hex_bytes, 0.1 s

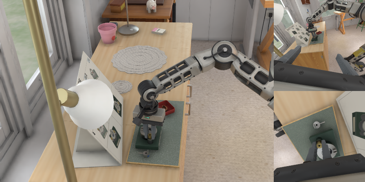R -2 945 1030, 0 100 1, -96 0 29, 15. L 83 762 509, -1 27 96, 89 44 -11, 110. Base. Camera 1015, -3 58 81, 100 5 0

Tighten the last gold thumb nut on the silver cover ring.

7FF80080080380DA5EFFF800800800800800800000800800800
